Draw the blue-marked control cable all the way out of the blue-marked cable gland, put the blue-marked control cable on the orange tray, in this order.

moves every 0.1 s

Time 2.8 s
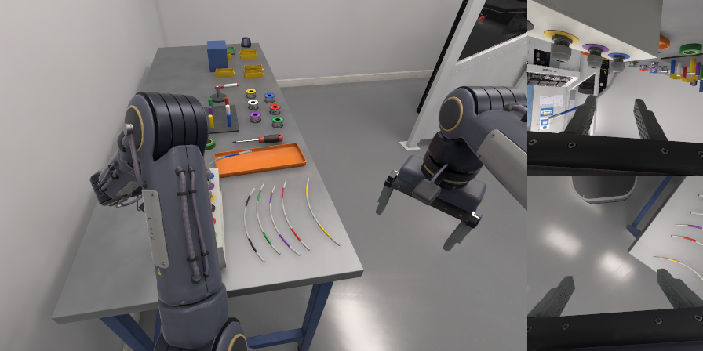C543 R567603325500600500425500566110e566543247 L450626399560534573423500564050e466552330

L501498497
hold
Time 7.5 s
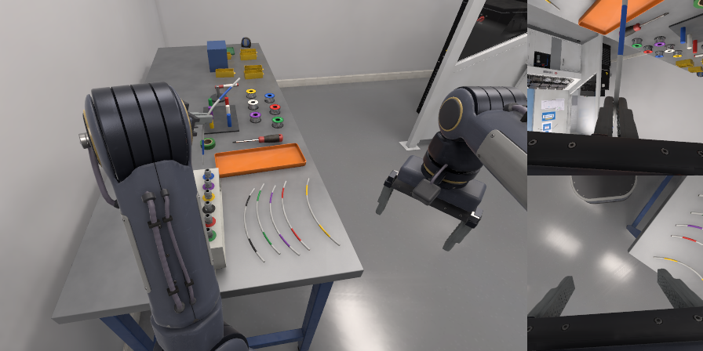C543 R567603326500600500425500566110e566543247 L463597415559541570425494566005e467542313

L526521532496509523500e534516535
L528523535496510525500e538521537
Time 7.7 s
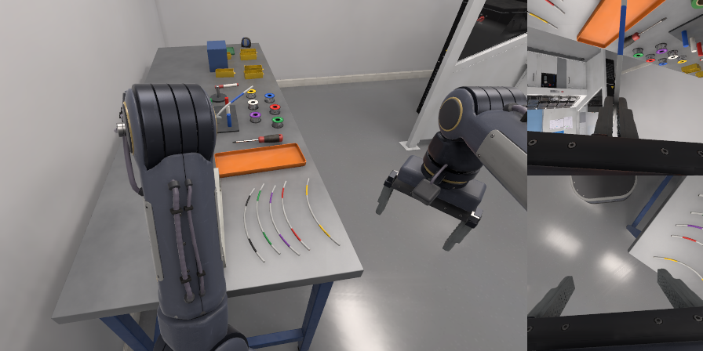C543 R567603326500600500425500566110e566543247 L468602422556552565432485571005e474545320

L528526535497510525500e537525536
L527530534497509524500
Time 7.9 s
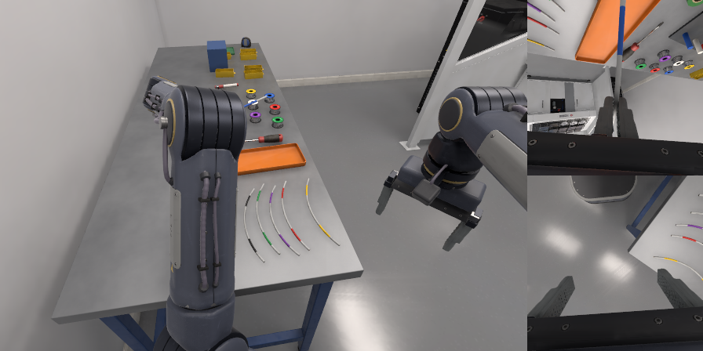C543 R567603326500600500425500566110e566543247 L474608429550563559441475577005e482550328

L525535532497508522500
L523539530497507519500
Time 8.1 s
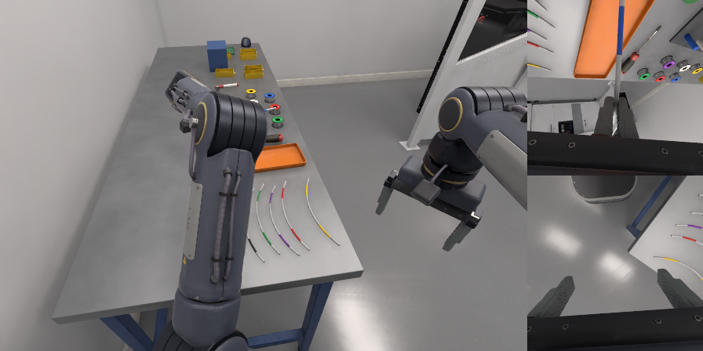C543 R567603325500600500425500566110e566543247 L480615436543572554451468581005e488556335

L521543529498507517500
L520544527498506516500e522542528
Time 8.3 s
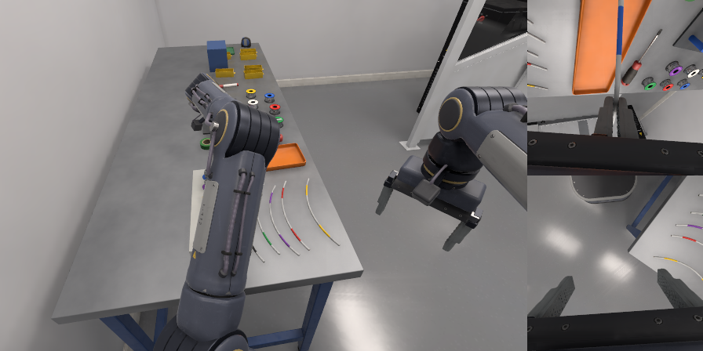C543 R567603325500600500425500566110e566543247 L484624443536579550460464584005e492564341

L520545527498506516500e521546527
L521547527498506516500e517549526
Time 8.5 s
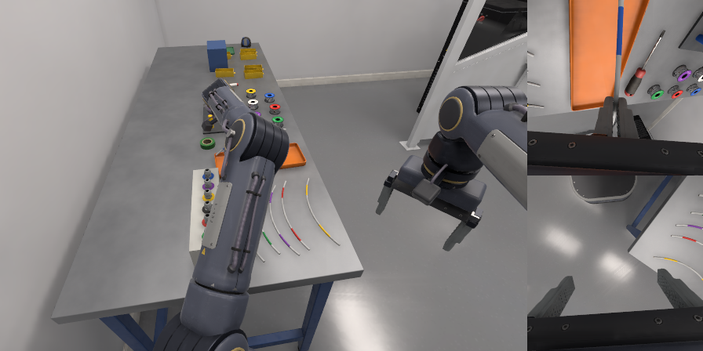C543 R567603325500600500425500566110e566543247 L489634448529583547468462587005e497573347

L517544524499506514500e510546522
L514543518499505511500
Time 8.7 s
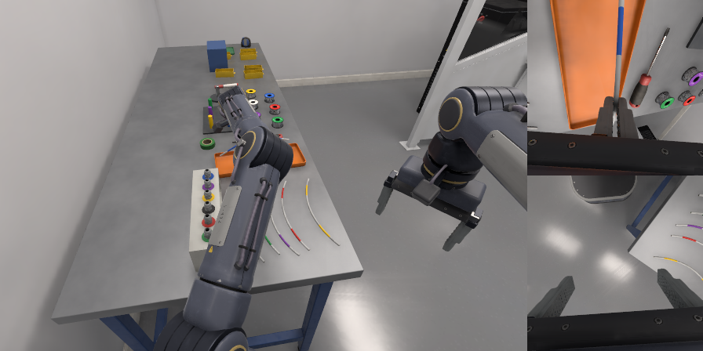C543 R567603325500600500425500566110e566543247 L492642453523586545474461588005e499584352

L509536509500503507500
L507533500500501504500
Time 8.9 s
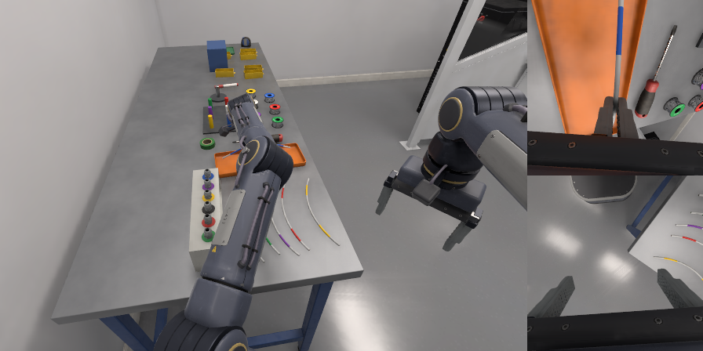C543 R567603325500600500425500566110e566543246 L495652456518588544480460589005e500590354

L505526492
L504521486500500501500
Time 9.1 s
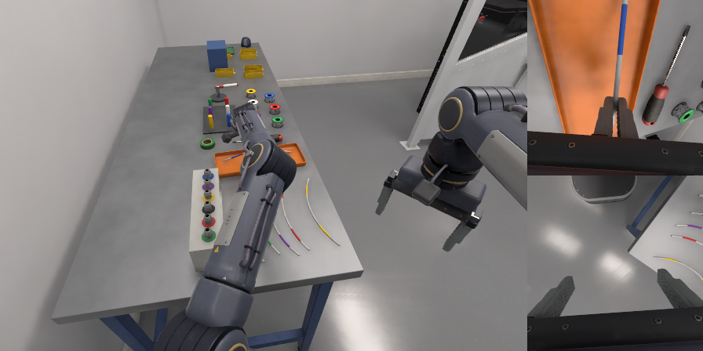C543 R567603325500600500425500566110e566543246 L496659455516588544481459589005e502591354

L504515484
L503512484
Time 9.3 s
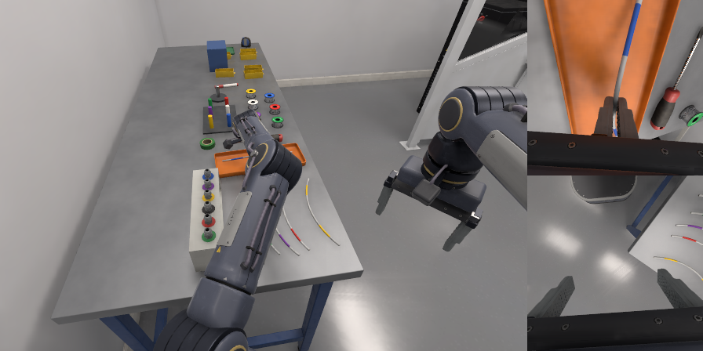C543 R567603325500600500425500566110e566543247 L496662452516588544481459589005e504590353

L502507488e509499496
L501504492
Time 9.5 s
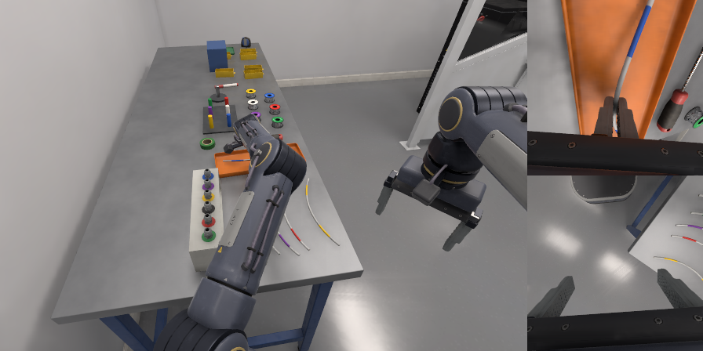C543 R567603325500600500425500566110e566543247 L497664450516588544481459589005e506589351

hold
hold
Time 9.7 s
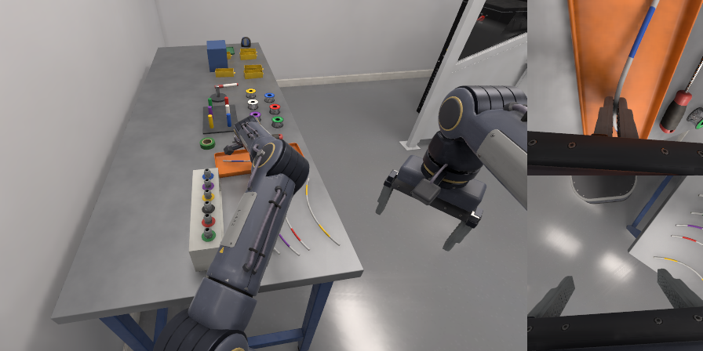C543 R567603325500600500425500566110e566543247 L497665449516588544481459589005e507589351

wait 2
L500499499500500500515
hold
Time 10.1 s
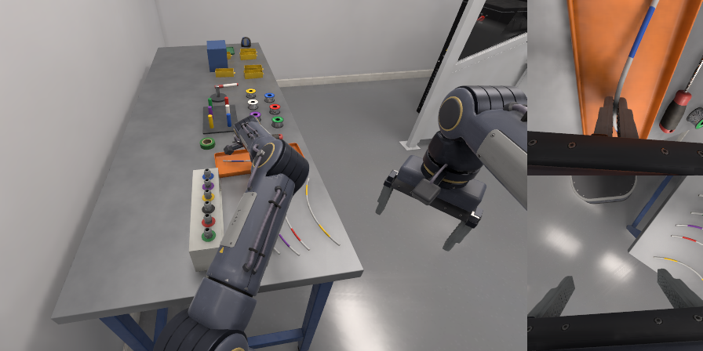C543 R567603325500600500425500566110e566543247 L497665449516589544481459589005e507589351

hold
hold
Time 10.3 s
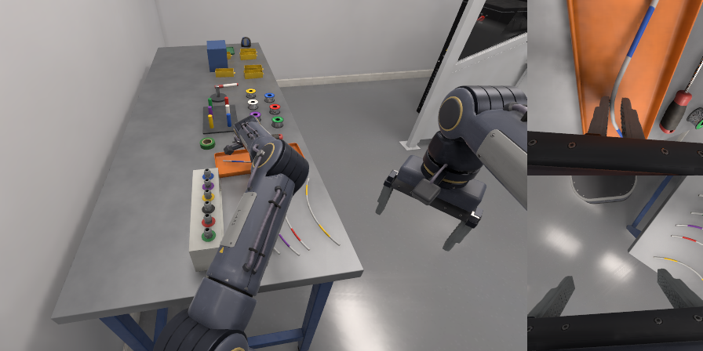C543 R567603325500600500425500566110e566543247 L497665449516589544481459589020e507589351

hold
hold
L500497498
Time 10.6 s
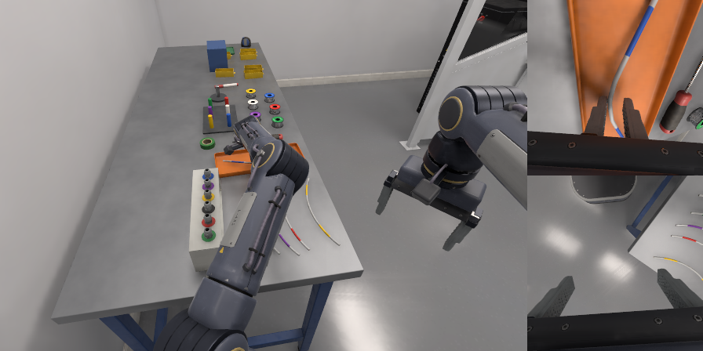C543 R567603325500600500425500566110e566543247 L497665449516589544481459589020e507589351

L500492497
L499485496
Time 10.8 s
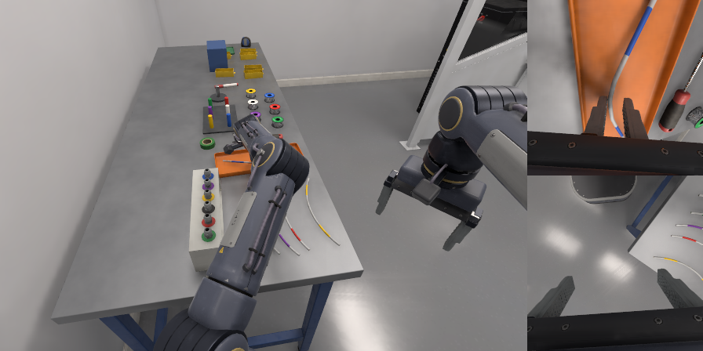C543 R567603325500600500425500566110e566543247 L497663449516589544481459589020e507588351

L499474493
L499465491500500500530
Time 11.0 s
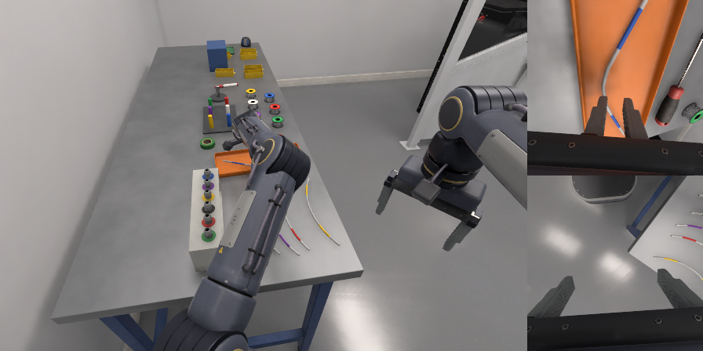C543 R567603325500600500425500566110e566543247 L497658448516588544481459589020e507585349

L498458489
L497457489e501479488
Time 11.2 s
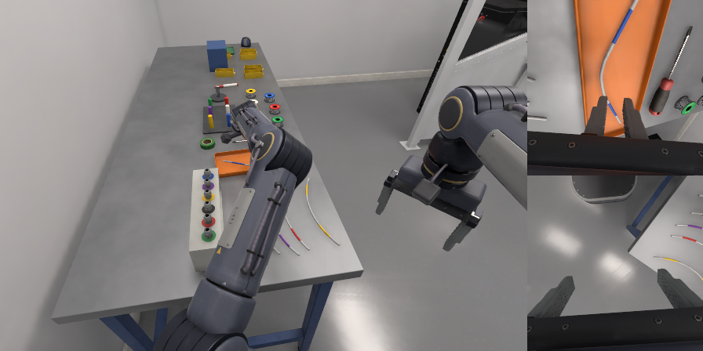C543 R567603325500600500425500566110e566543247 L496649446516588544481459589020e507580347

L497458490e501482489
L498460491e499483490
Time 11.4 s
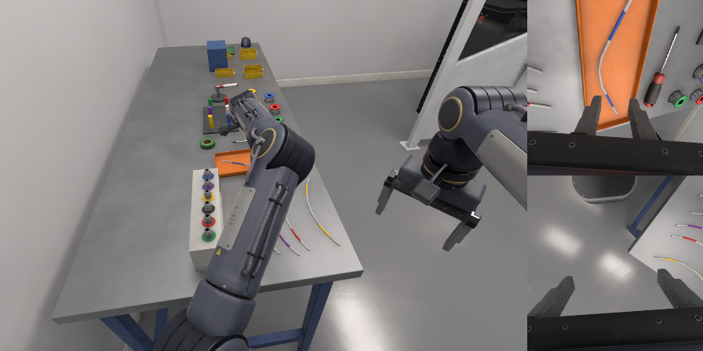C543 R567603325500600500425500566110e566543247 L496643445516588544481459589035e507576344

L498470492e498487492
L499480494e499493495
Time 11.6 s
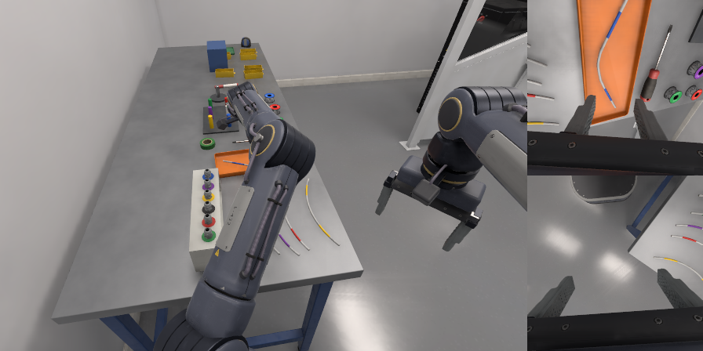C543 R567603325500600500425500566110e566543247 L495635443516589544481459589050e507572342

L499490497
hold
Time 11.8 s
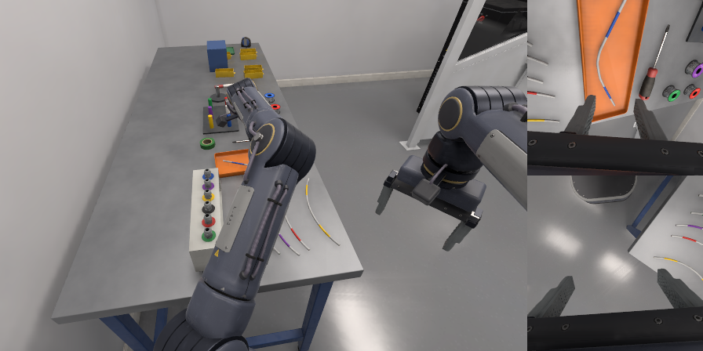C543 R567603325500600500425500566110e566543247 L495633443516589544481459589050e507571342

L500499499
hold
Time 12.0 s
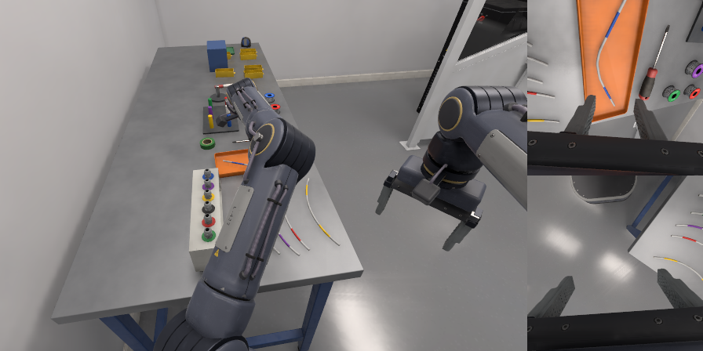C543 R567603325500600500425500566110e566543247 L495634443516589544481459589050e506572342

hold
L500499498
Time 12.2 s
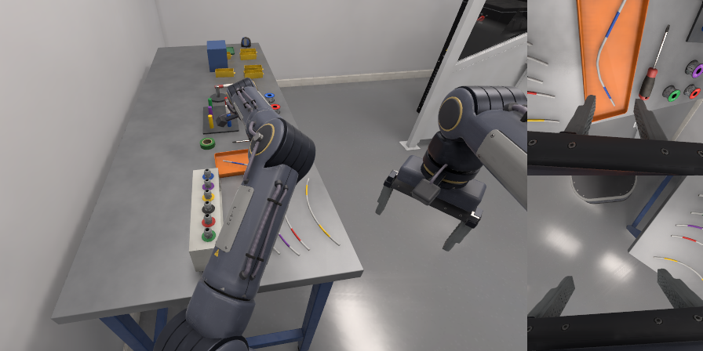C543 R567603325500600500425500566110e566543247 L495634443516589544481459589050e506572342

hold
hold
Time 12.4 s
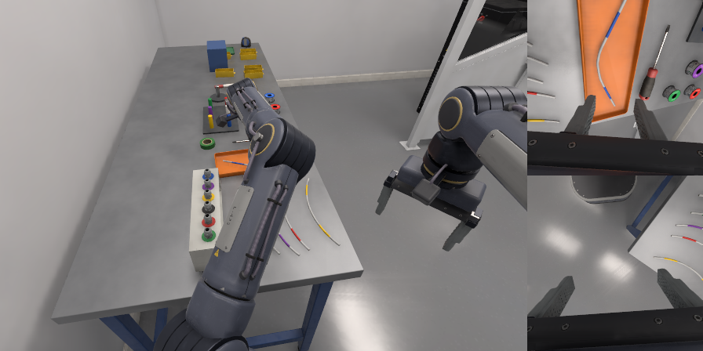C543 R567603325500600500425500566110e566543247 L495634443516589544481459589050e506572342

hold
hold
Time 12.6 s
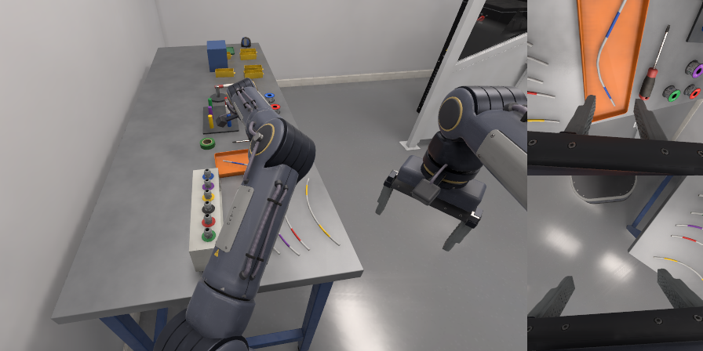C543 R567603325500600500425500566110e566543247 L495634443516589544481459589050e506572342

done
